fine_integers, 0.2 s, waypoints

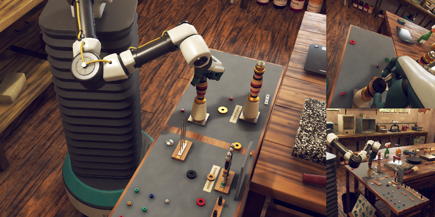R 410 -329 1045, -13 12 -98, 68 73 -1, 23, tips 17 20 107, 17 72 108, 6 44 65, -10 42 58, -22 40 53. Base. Camera 332 -1408 1895, -4 74 -67, 100 6 1
40961,-32937,104456,-10940,-27676,-887,2273,1688,2036,10689,1706,7235,10778,631,4383,6528,-985,4169,5769,-2158,4036,5265,0,0,0

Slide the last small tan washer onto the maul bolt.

41790,-33661,104773,-10941,-27677,-882,2255,1700,2055,10685,1708,7247,10774,631,4399,7129,-993,4042,6251,-2144,3900,5660,-5,1,0
